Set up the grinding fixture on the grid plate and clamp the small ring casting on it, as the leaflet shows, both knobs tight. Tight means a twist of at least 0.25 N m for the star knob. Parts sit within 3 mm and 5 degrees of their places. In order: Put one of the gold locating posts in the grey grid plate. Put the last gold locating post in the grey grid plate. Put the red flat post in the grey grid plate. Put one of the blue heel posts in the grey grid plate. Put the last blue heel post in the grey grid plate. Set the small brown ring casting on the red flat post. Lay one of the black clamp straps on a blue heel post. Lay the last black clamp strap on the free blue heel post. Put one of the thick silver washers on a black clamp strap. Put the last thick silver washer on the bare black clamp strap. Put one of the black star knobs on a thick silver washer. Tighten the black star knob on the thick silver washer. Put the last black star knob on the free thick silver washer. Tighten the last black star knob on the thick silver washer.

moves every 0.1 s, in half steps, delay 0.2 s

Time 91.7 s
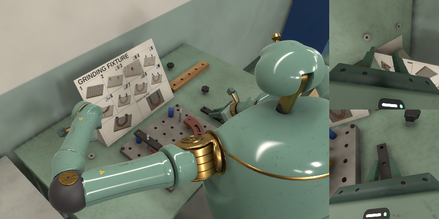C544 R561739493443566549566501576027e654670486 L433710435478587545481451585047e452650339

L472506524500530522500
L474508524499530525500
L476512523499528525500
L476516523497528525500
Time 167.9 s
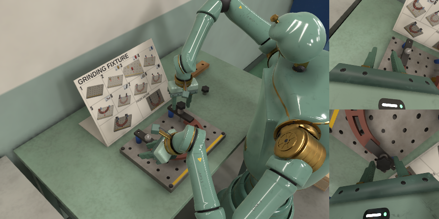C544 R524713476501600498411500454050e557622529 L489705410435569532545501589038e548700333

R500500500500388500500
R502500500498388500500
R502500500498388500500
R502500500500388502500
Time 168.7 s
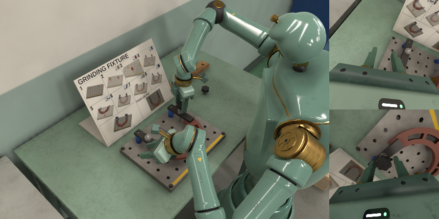C544 R524713476501600498556498417050e555640539 L489705410435569532545501589038e548700333

R502500500500388502500
R502500500500388502500
R500500500500388500500
R502500498500388500500
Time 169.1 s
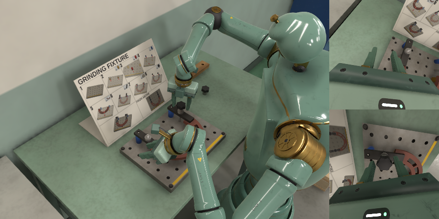C544 R524713476500600498599499486050e555647541 L489705410435569532545501589038e548700333

R502500498500388500500
R502498500498388502500
R500498500498396502500
R500500502500434502500
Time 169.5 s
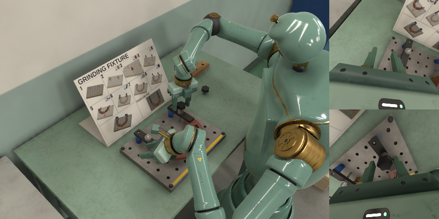C544 R524713476501600498577501564050e555655541 L489705410435569532545501589038e548700333

hold
hold
R502498500500500500460
R502498500500500500460
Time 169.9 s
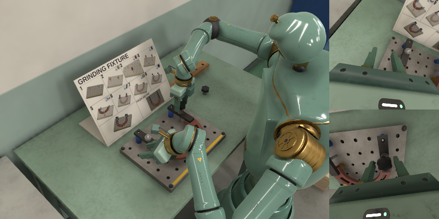C544 R523713476500600498555501583050e555657542 L489705410435569532545501589038e548700333

R500500498500502500465
hold
hold
hold
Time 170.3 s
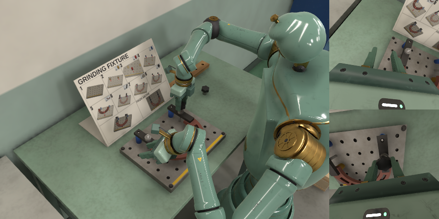C544 R524713476500600498555501583035e555657542 L489705410435569532545501589038e548700333

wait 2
R500500498500542500500
R500500498500582500500
R500500498500588498500
R500500498500576498500
R500500498500560498500
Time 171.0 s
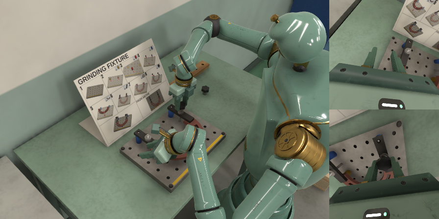C544 R524713476500600498581501558035e555653541 L489705410435569532545501589038e548700333

R500500498500544498500
R500500498500526498500
R500500498500514500500
hold
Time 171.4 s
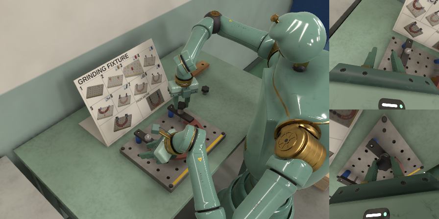C544 R524713476500600498597500526035e555650541 L489705410435569532545501589038e548700333

hold
R500500498500506500514
R500500498500506500513
hold
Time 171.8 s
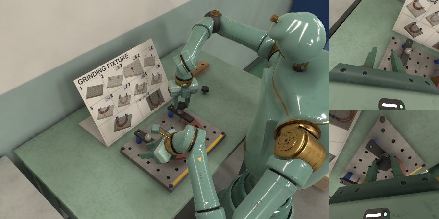C544 R524713476500600498597500524035e555650541 L489705410435569532545501589038e548700333

hold
R500498500
hold
hold
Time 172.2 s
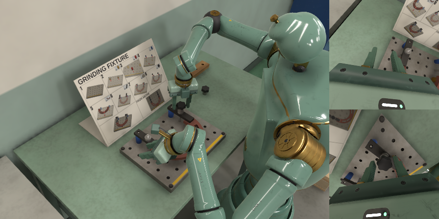C544 R523713476500600498598500522048e555650541 L489705410435569532545501589038e548700333

hold
R502466500 L492494463500490500500
R505438503 L485490426500480500500e524480458
R514452520500494500500 L482492400500474500500e538476445
R529484543500486500510 L481500398500472500500
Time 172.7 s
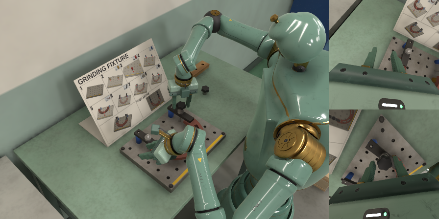C544 R523709476500600498598500521048e556646541 L487704405434569529540501591038e550698328

R543498571500480500500 L484504422500478500500
R553500589500476498500 L490506451498486500500
R560500596500474498500 L497504476498492500500
R560502596502472500500 L500500492
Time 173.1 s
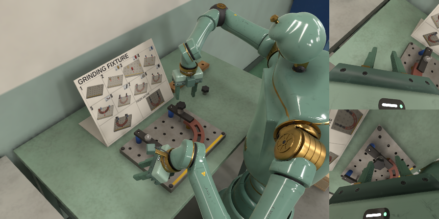C544 R530705487500600498595501532058e567647554 L484704386430569517524500597038e558693319

R560506596502472500500
R560512594502472498500
R555532589502472498500
R551554581502472500500
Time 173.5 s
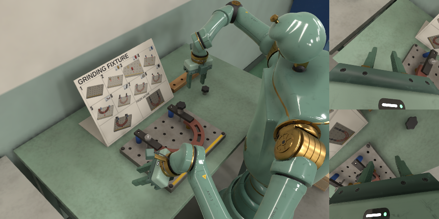C544 R543705508500600498586501551058e588651568 L484705384429569515522501598038e558693318

R548570576502472500500
R543572569502474500500
R533556551502482500500
R520534531502488500500
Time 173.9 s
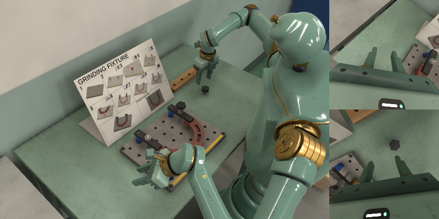C544 R553718525500600498574501567058e608659574 L484705384429569515522501597038e558693319

R509516514
R503504504500498500500 L500500500
R502500500
hold
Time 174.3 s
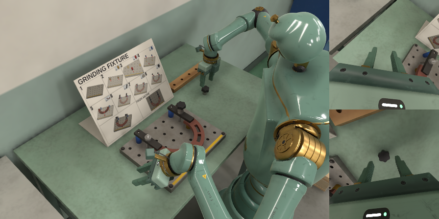C544 R557724530500600499568500573058e613660574 L484705384429569515522501598038e558693319

R502504500
R502524498500502500500
R500546498
R500550498500502500500
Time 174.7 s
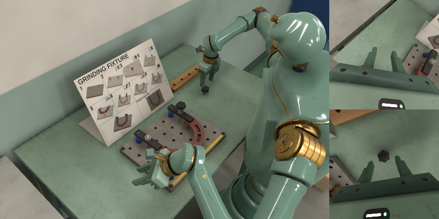C544 R557726530500600499569500573058e613661574 L484705384429569515522501598038e558693319

R500540498
R502524500
R502512500
R500504500
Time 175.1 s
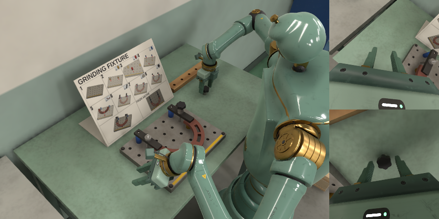C544 R557735530501600499569500572058e611663574 L484705384429569515522501598038e558693319

hold
hold
R500498500500500500460
R500498500500500500460
R500500500500500502460
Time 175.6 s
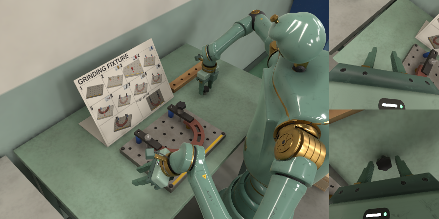C544 R557736530500600499569500572058e611664574 L484705384429569515522501598038e558693319

R502500500500500502490
R502500500500500500490
R500500500500500500490
hold
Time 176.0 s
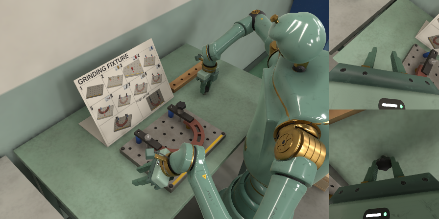C544 R557736530500600499569501572035e611664574 L484705384429569515522501598038e558693319

hold
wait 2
R502480500
R500462498
R487460488500492500500
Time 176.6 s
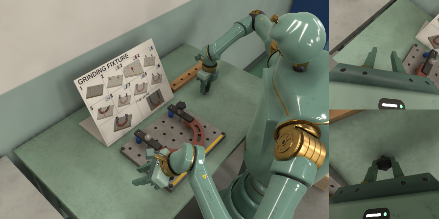C544 R557734530500600499569501572035e612663574 L484705384429569515522501598038e558693319

R475464477500482498500
R458458466500472498500
R448450455500466500500
R445446450500464502500e421480481
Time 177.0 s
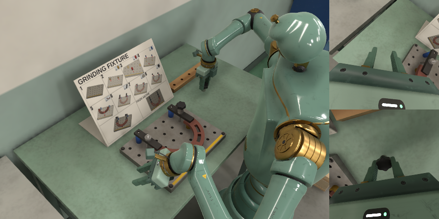C544 R552726526500600499560501580035e605662573 L484705384429569515522501598038e558693319

R447446450500464500500
R445448450500464500500
R445450450500462500500
R445454450500462500500
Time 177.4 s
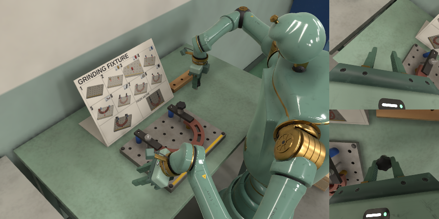C544 R540714515501600499536501593035e588657568 L484705384429569515522501598038e558693319

R443462448498464500500
R440474445498464502500
R437482441500464502500
R439490439500464502500
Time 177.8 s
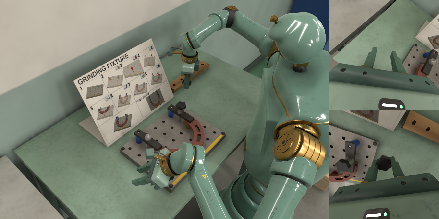C544 R527707504501600499509501600035e573654560 L484705384429569515522501598038e558693319

R440496435500462502500
R447500431500462502500
R453500428498464502500
R458500423498464502500
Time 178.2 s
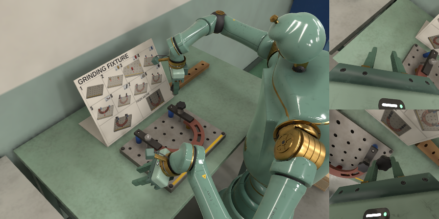C544 R515705490501600500481500598035e558655546 L484705384429569515522501598038e558693319

R461500420500464502500
R463500418500464502500
R464500415500462500500
R467500417500462500500
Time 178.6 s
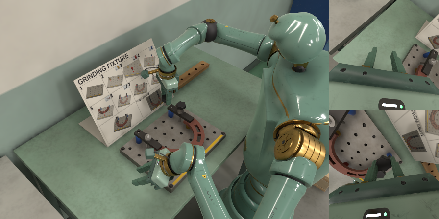C544 R506705473501600500455501589035e548657530 L484705384429569515522501598038e558693319

R467500417498464502500
R465500417498464502500
R465500417498464502500
R465502419500464502500
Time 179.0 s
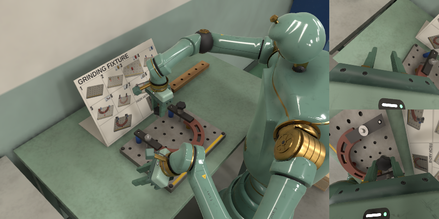C544 R498705455501600500432501573035e542659511 L484705384429569515522501598038e558693319

R468504425500464502500
R479506447500472502500
R488508470499484504500
R494506489498492502500
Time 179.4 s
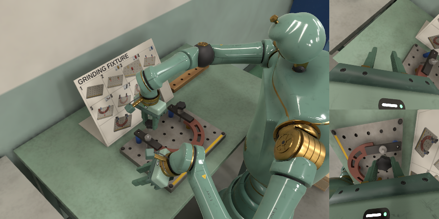C544 R492706439502600500416501554035e541661491 L484705384429569515522501598038e558693319

hold
hold
hold
R499506504498502502500
R497514507
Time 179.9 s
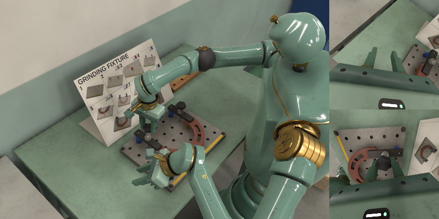C544 R491707438501600499414501551035e541661489 L484705384429569515522501598038e558693319

R499512506
R500508502
R500508500
R502512500
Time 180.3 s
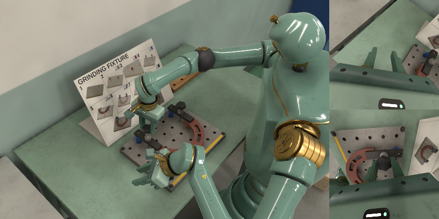C544 R490709439500600499415500552035e541663490 L484705384429569515522501598038e558693319

R502512500
R500512500
hold
hold
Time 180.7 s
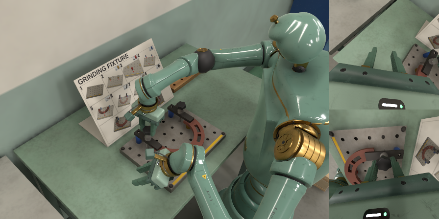C544 R490712439500600499414500552035e541665490 L484705384429569515522501598038e558693319

R502504500498500500500
hold
hold
R500504500498544500500
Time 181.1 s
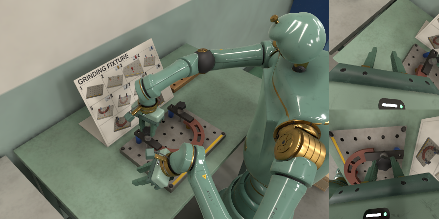C544 R490712439500600499414500552035e541665490 L484705384429569515522501598038e558693319

R500504500498588500500
R500504500498606500500e499482506
R500504500498610500500
R500504500498610500500
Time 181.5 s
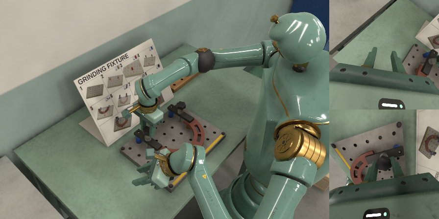C544 R491712439500600499442501581035e541662490 L484705384429569515522501598038e558693319

R500504500498608500500
R500504500498608500500
R500504500498610500500e499480504
R498504500498610500500
